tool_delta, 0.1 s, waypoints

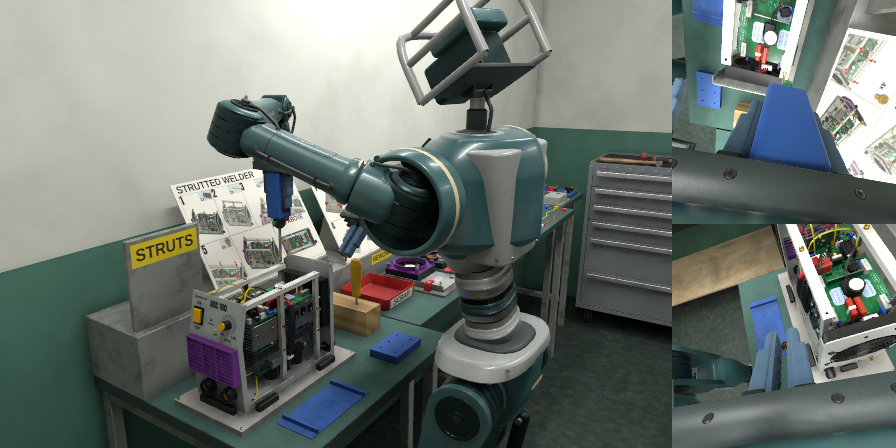R 18 393 1229, -50 65 -57, -75 1 66, 8. L -136 291 1291, 0 100 1, -81 -1 58, 42. Base. Camera 1480, 0 26 97, 100 2 0

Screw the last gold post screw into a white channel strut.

R528521516499501500492 L501501512501500500490 B500500500
